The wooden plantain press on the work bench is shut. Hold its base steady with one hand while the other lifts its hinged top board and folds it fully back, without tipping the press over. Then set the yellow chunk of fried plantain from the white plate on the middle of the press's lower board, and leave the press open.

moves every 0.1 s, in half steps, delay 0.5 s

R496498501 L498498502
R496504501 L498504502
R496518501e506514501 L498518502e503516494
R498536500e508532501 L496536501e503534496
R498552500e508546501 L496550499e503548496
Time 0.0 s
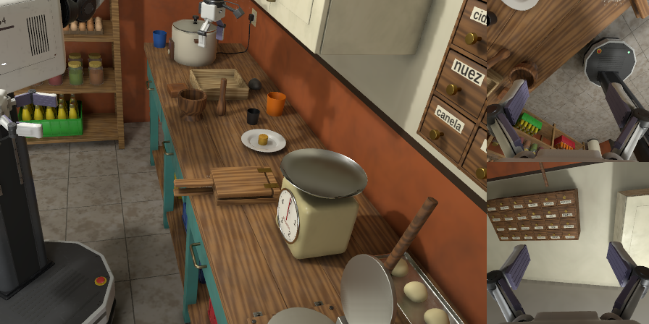C533 R417608445599507509492492599096e304555423 L485624621500600500452500412096e429544670

R498556500e510548500 L498554500e505550497
R496552501e508548499 L498554502e505548497
R496540501e502542502 L498542502e501544496
R496524501e497532504 L496524501e497530493
hold
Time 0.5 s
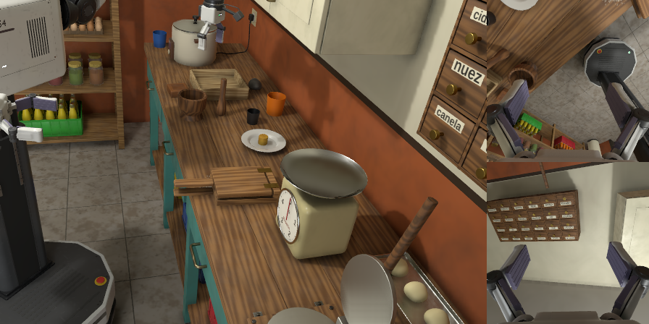C533 R417613445599507509492492599096e304560423 L485629621500600500452500412096e429550670

hold
hold
hold
hold
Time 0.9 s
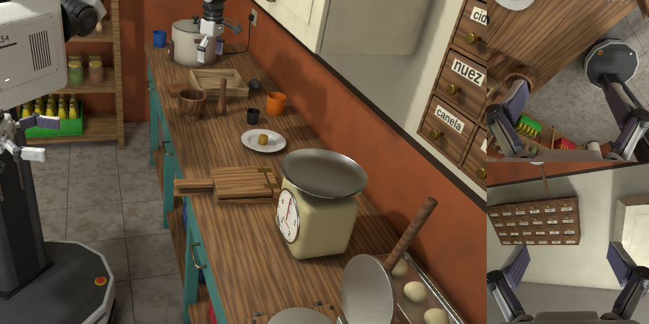C533 R417622445599507509492492599096e304569423 L485638621500600500452500412096e429558670

R499508506496498497500 L496502489498500502500
R499518514493496495492 L493502472493498503495
R501536527485492491500 L488506445489496506500
R503550537480490488484 L486508418482492507494
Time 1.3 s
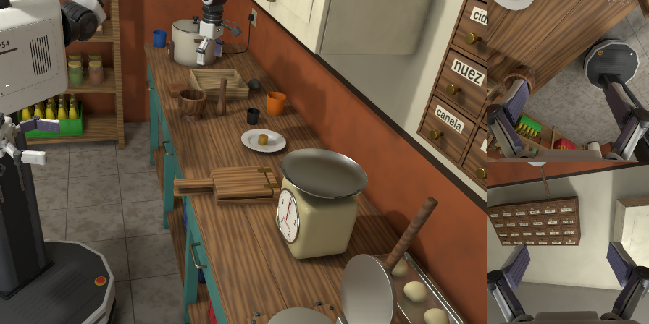C533 R417623445599507509492492599096e304570423 L485639621500600500452500412096e429559670

R506564548475486483500 L488514396480490509500
R506572554471484481492 L490518386478486508495
R509578563469482478500 L493526381479482506500
R511580565469484478492 L497532382479480504496
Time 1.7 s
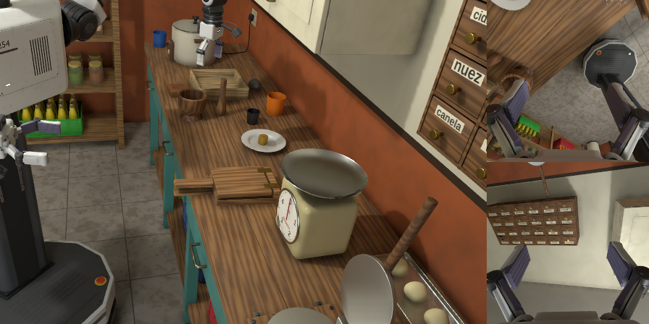C533 R417625446599505510490495599091e310569423 L484639618498600498452497412091e430555666

R510582569467482478500 L502538387480478500500
R512582569467482478492 L507544392482476497495
R514582568467482478500 L509554396487472494500
R518582568467484478493 L510562400490470490496
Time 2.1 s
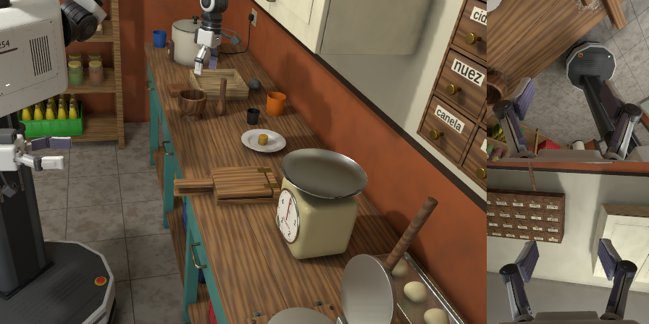C533 R419638455598497519482514597071e338572423 L482642598493599487459485410081e435546646

R520584569465484477500 L511572406494470487500
R522582569467484478492 L513578415497470485495
R524582569467482480500 L511588427501468482500
R528582570467482480492 L507594438506468479500
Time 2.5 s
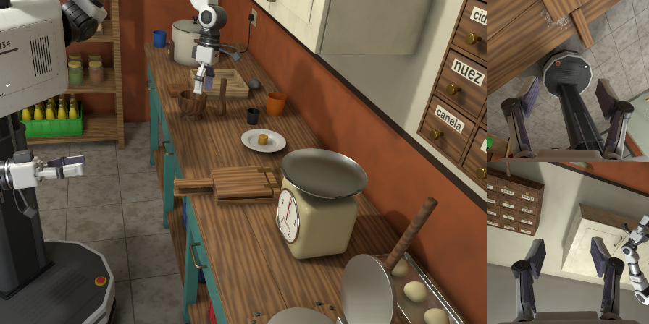C533 R422653468594489531475537589055e369586431 L483650576496597477473476407072e440544621

R532582571467484480500 L500598453511470475500
R534582571467484480492 L494596466515472474500
R531574565469486482500 L489584482514476476500
R530564558473488483500 L487570492516480479500
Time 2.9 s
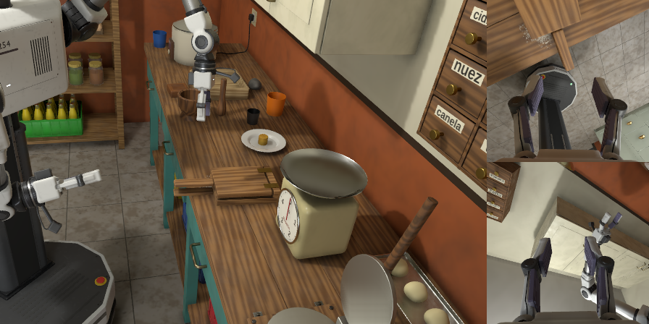C533 R427669481588484545473559576039e390604445 L486665558508597476490477403062e443549594

R531562554472488485500 L484562499518482481500
R538570560470486484500 L477560506520484481500
R545580567467486482500 L472558509520486481500
R548584572467484480497 L474542510515490484500
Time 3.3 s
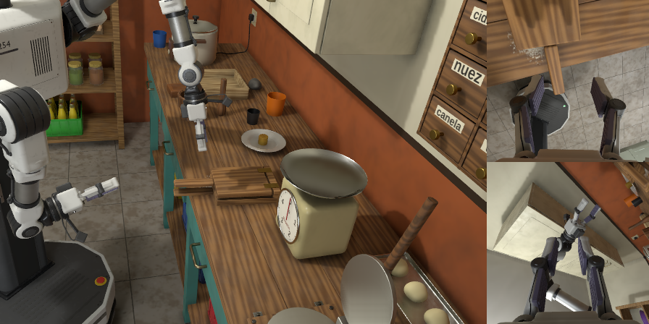C533 R433685494580483558475577558022e400618458 L486683550527596487506485401062e441561569

R550584574465484481500 L482526509510494490500
R552584574465486481500 L489510506
R554582573465486481500
R551578566467488482500
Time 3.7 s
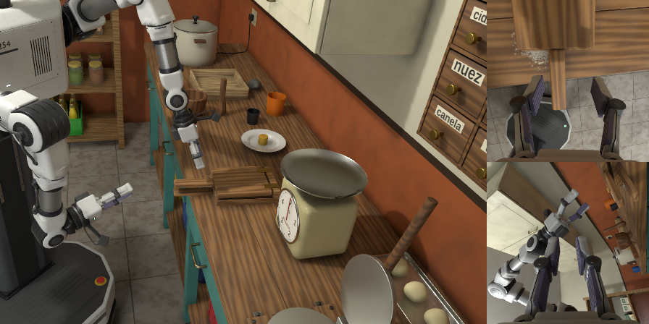C533 R440699506572485568480589541022e403630469 L483696549539592502516495401062e437572554

R547568557470490484500
R534550539477494490500
R520530522483496495500
R509514506
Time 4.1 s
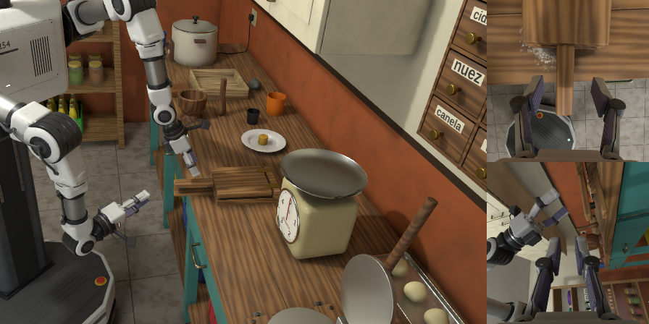C533 R450715520562490578490598519019e404644480 L481701550545589509520500402062e435576549

hold
hold
hold
hold
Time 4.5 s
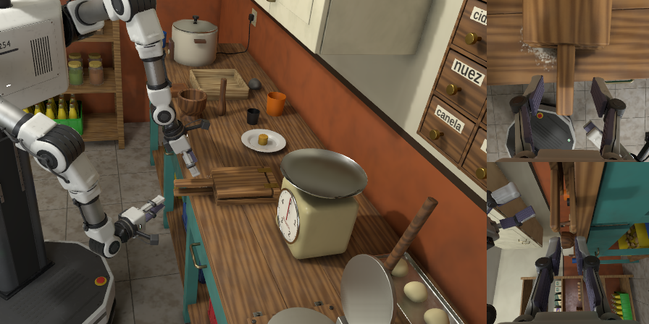C533 R458727531555497584500600503019e401654486 L481701550544589509520500402062e435576549

hold
hold
R496496499 L495498503
hold
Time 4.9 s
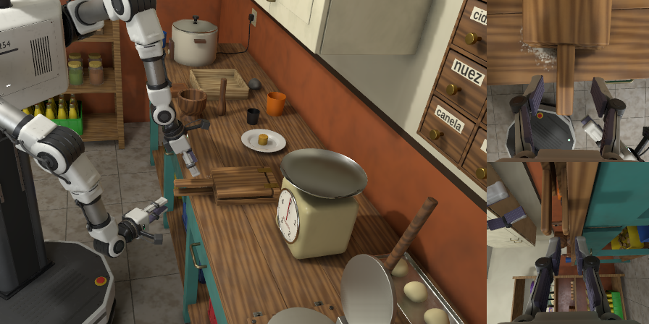C533 R459728531554500584500600500019e401654486 L481700550544589509520500402062e435576549

L495498503
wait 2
R504498511 L496504501
R511496520 L496510501
R520496536 L495512503
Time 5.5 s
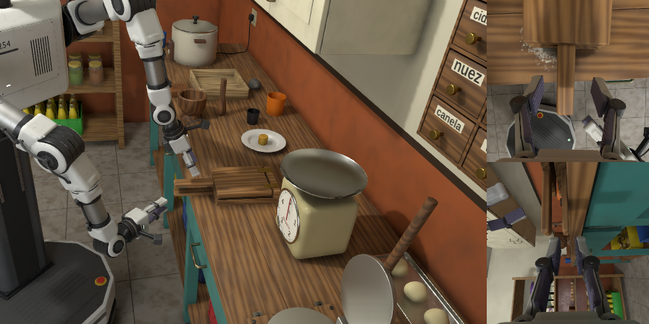C533 R458728531555500584500600500019e402653486 L481700550544589509520500402062e435576549

R527494543 L497514504
R528496546 L497518504
R523496539 L497526504500500500497
R518498534 L497528504
R515498529 L498530502500498500492
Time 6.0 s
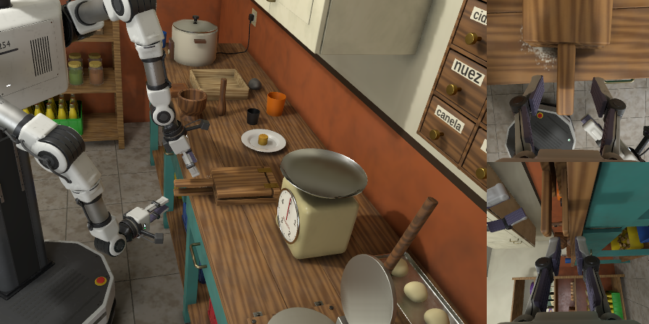C533 R460727533555500584500600500019e402654488 L480702550544589509520500402062e436577549

R514498525 L498528502
R509498518500502500481 L498530502500500500495
R504496509 L497528504
R499496504 L497528504
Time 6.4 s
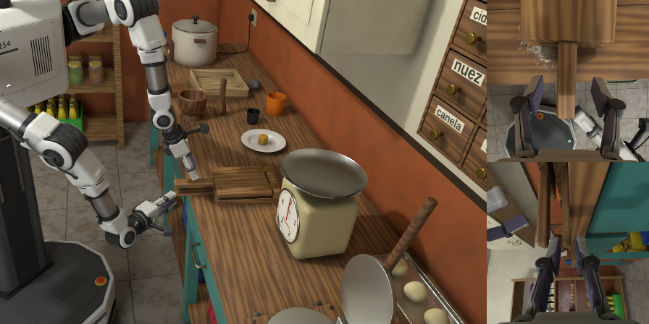C533 R465727541554500584500600500019e402656494 L481706551544589509520500402059e438581549

R498500502500500500500 L500522502
L500516502500498500495
L498512502
L498510502
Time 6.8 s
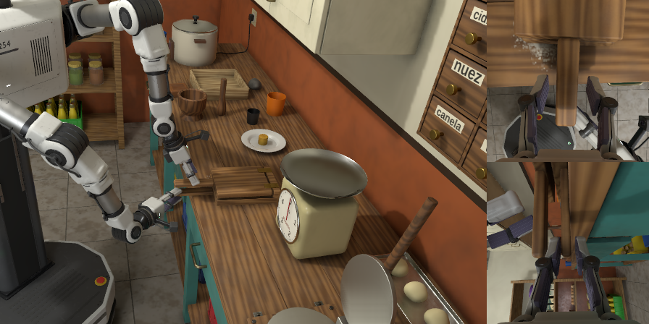C533 R468727546555500584500600500012e401657497 L481712551544589510521500402048e441587549

L498508502
hold
hold
hold
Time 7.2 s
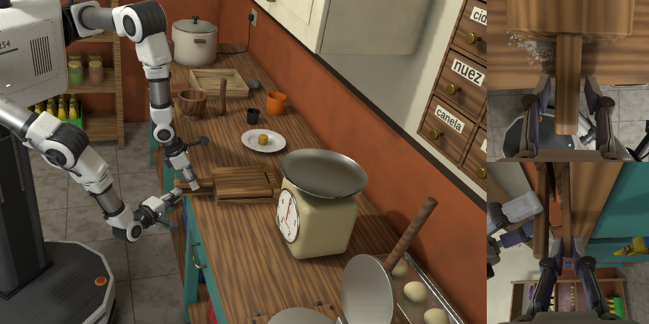C533 R468727546555500584500600500012e401657497 L481716551544589510521500402043e442590549

hold
L498498502
L498498502500500498488
hold
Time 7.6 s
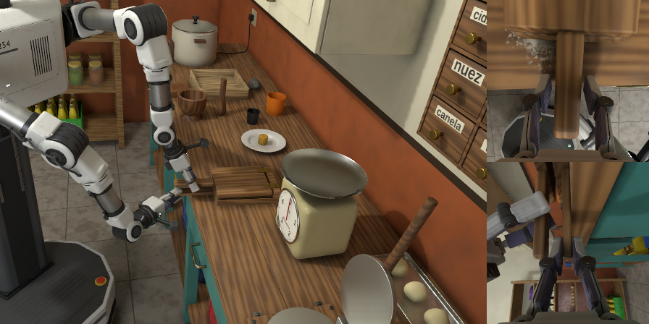C533 R468727546555500584500600500012e401657497 L481717551544589510521500402043e443592549

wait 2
L498492502
L498482502498502500500
L498464502
L500448502
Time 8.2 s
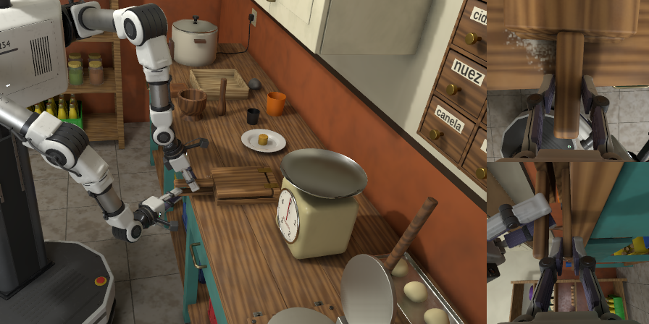C533 R468727546555500584500600500012e401657497 L481717551545589510521501402032e443592549

L504430503
L509416504
L519406506501500496500
L527400509501500494500
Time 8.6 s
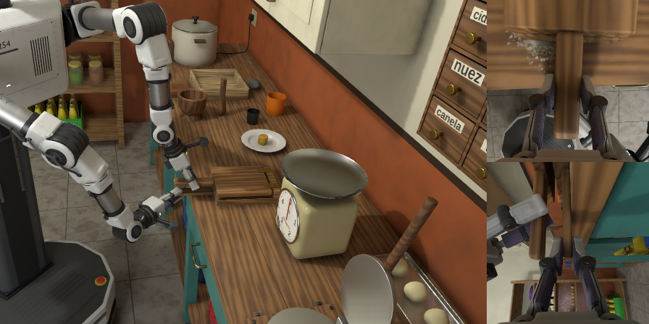C533 R468727546555500584500600500012e401657497 L481715551545589509520500402032e442589549

L535402510502500490500
L543402512502500488500
L548406513502500486500
R498500500 L556408514503500484500
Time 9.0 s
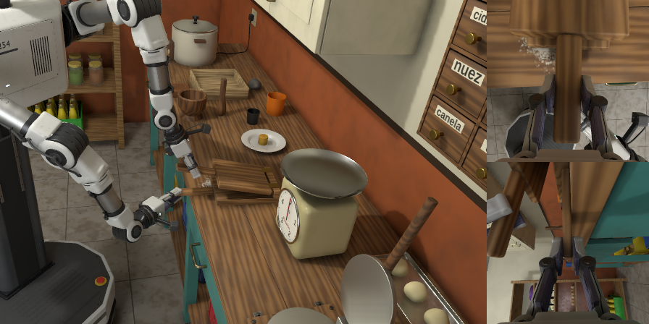C533 R468727546555500584500600500012e401657497 L483700552545589509520500402032e437576552

L562416515503500484500
L568422516502500486500
L572428517502500490500
L576434518
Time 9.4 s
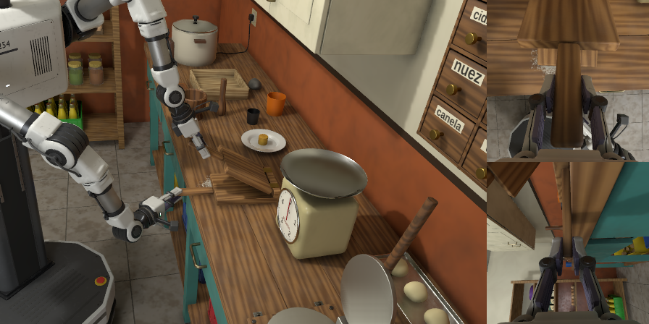C533 R468727546555499584500600500012e401657497 L490682553550586510520500402032e433563558

L580440519
L582446519
L586452522
L586460522
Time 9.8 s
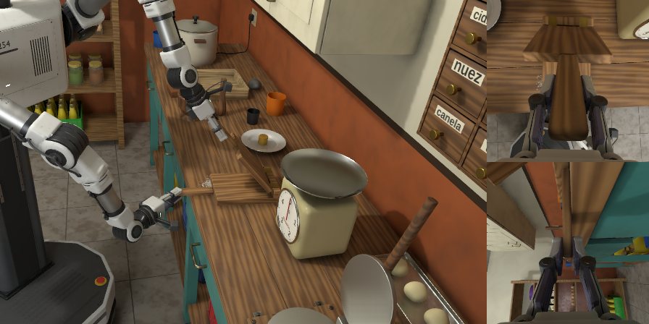C533 R468727546555500584500600500012e401658497 L503667556556582511520500402032e435555568

L582468519
L576474518
L567480514
L559486513
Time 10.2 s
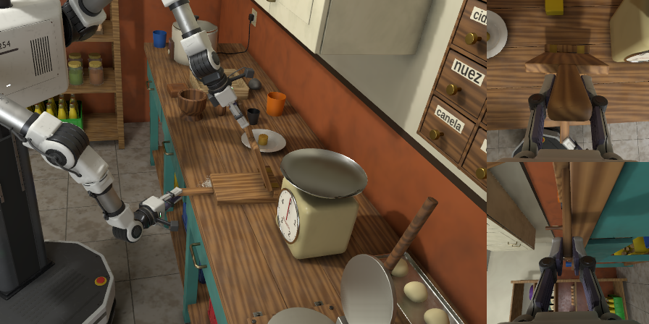C533 R468727546555500584500600500012e401657497 L519658560556582511520500402032e442554579

L549490511
L543492510501500496500
L533490508
L529496507
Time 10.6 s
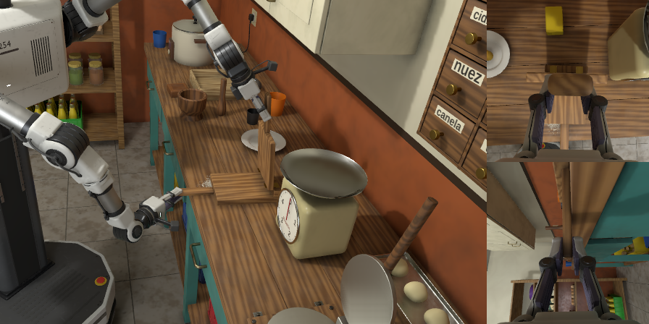C533 R469727546554500584500600500012e401657497 L534654563556582511520500402032e449559585

L524492504
L524498504
L518494503
L512496502
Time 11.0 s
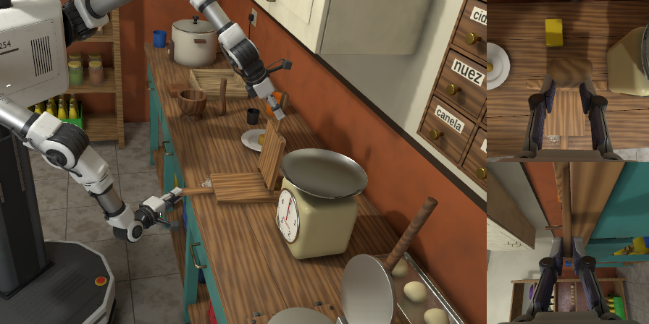C533 R469727546555500584500600500012e401657497 L543653565557582511520500402032e453564587

L510496502
L512502502
L514504502
L512504502
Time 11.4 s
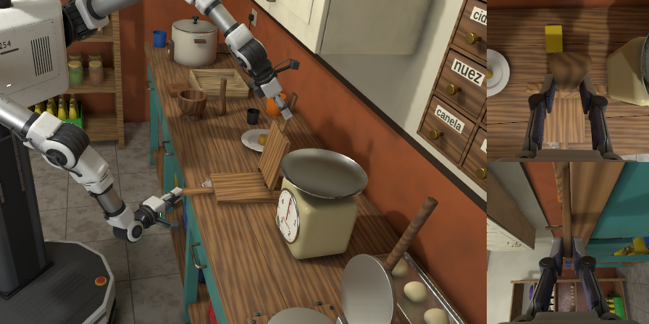C533 R469727546555500584500600500012e401657497 L548653566557582511520499402032e455567588

L510502502
L504498501
L500498500
hold
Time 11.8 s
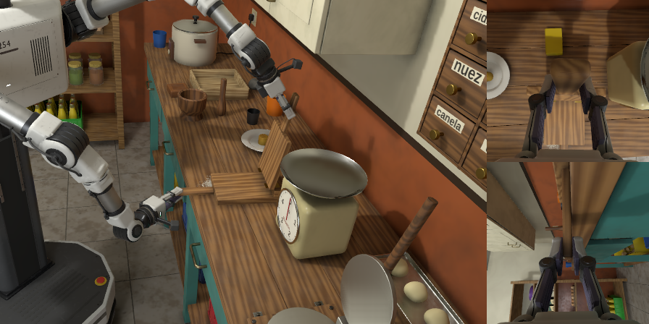C533 R469727546555500583500600500012e401657497 L550653566557581511520500402032e456569588

hold
L498500500500500498520
hold
hold
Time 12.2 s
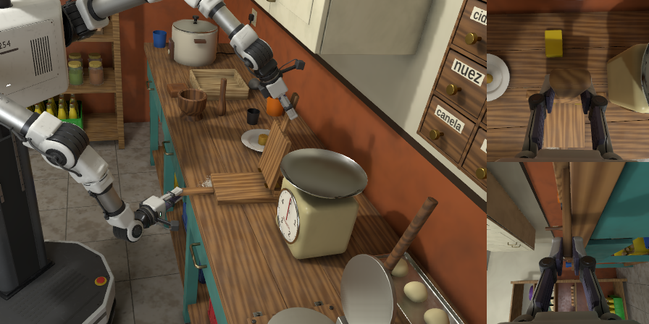C533 R469727546555500583500600500012e401658497 L552653567557581511520500402032e457570588

R494500497500500500520 L496498499
hold
hold
hold
L492496499
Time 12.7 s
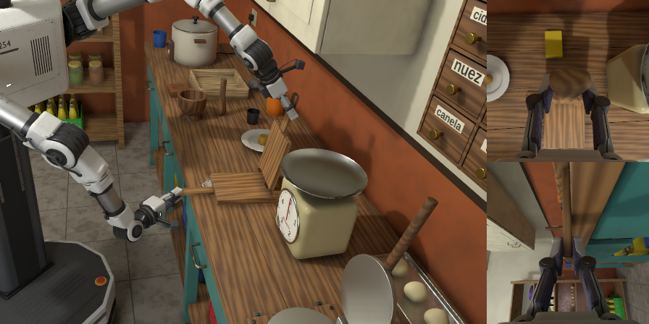C533 R469727546555500583500600500012e401657497 L552653567557581512520500402052e457570588

L484492497
L472486497
L447478499500498500500
L428478505502496500500
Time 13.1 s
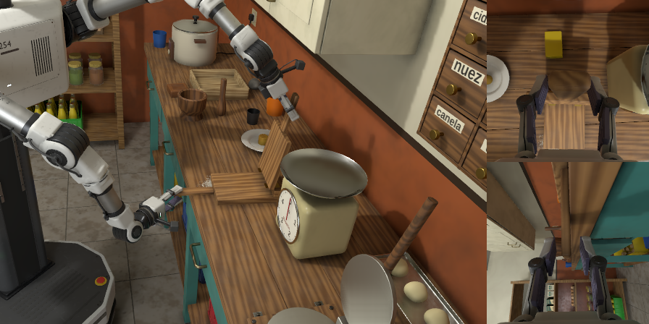C533 R468727546555500583500600500032e401658497 L552653567558581512520500402052e457570588

L426500525502492498500
L435532547500490498500
R493498493 L448558564500488500500
R487498481 L459568570500488500500
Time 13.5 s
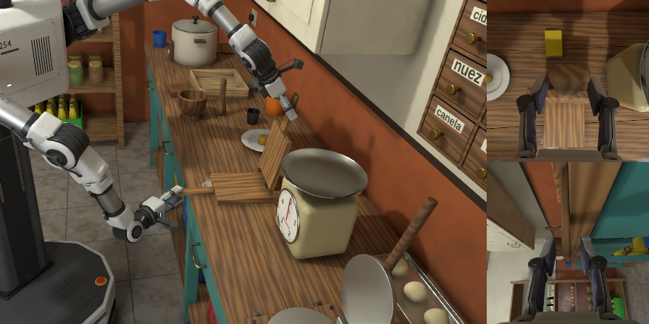C533 R469727546555500583500600500032e401658497 L549652566558581511520499402052e454565588

R472496462 L464572575502486498500
R459494446 L463574579502486498505
R449488436 L466576585503486496500
R445480433 L474578589503484496504
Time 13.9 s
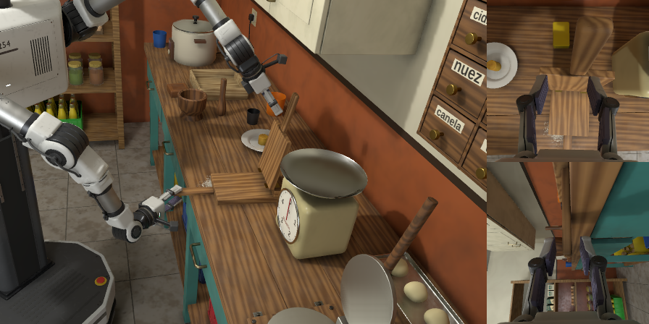C533 R468727546555500584500600500032e401658496 L536653572558580515525499403052e451559593

R441476432 L483580594503484496500
R441474432 L491580596502484498504
R445476435 L499578595502486498500
R450476442 L505574594503486496503
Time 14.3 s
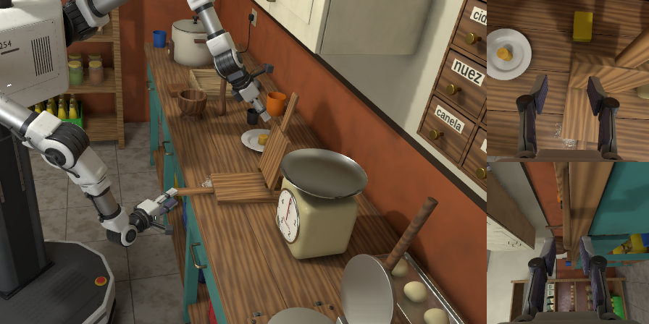C533 R463727538556500583500600500032e403653490 L531668586557579520533500406057e456563601

R459482456 L513574598503484496500
R470488472 L517572597503486496500
R484494485 L520568591503486496500
L520560583503488496500
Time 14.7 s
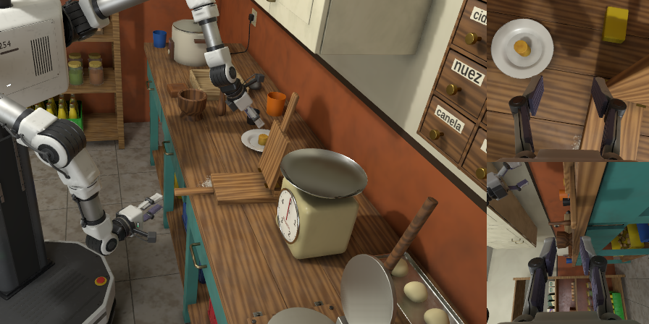C533 R453723525556500583500600500032e403645480 L528683604556578526542500409064e463574613

L515542562
L509526540500494498500
L503510517
hold
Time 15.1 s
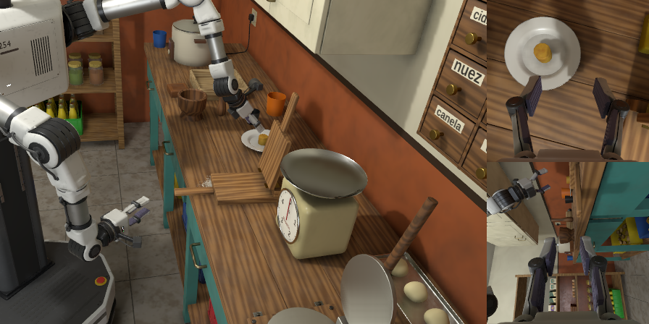C533 R446720518556500583500600500032e403642474 L531698623555577532550500414067e468588622

L496498499
hold
hold
hold
